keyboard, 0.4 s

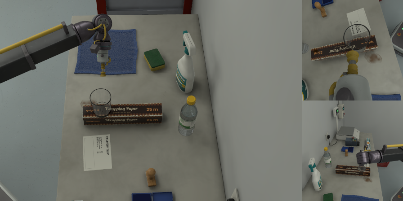R -143 1255 972, 3 69 -72, -100 0 -4, 40. Camera 1457, 2 82 57, 100 -3 0

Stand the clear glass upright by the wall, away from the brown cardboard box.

> a35 f19 w9 k13 q10 l2
